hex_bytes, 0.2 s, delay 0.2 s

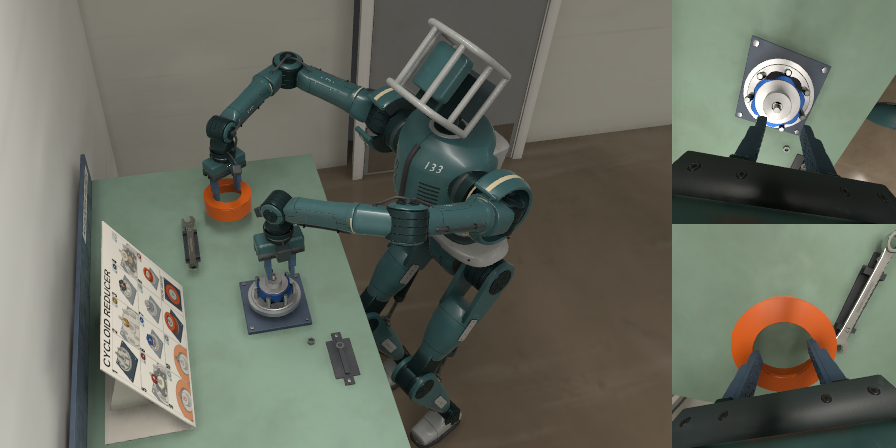R -268 1299 1510, 0 100 -1, -73 -1 -69, 60. L -102 1272 1186, 0 100 0, 94 0 33, 45. Base. Camera 1408, 2 68 73, 100 -3 0

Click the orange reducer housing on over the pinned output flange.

A308B975E8008008005D16619687EF7F2806846AB4800800800
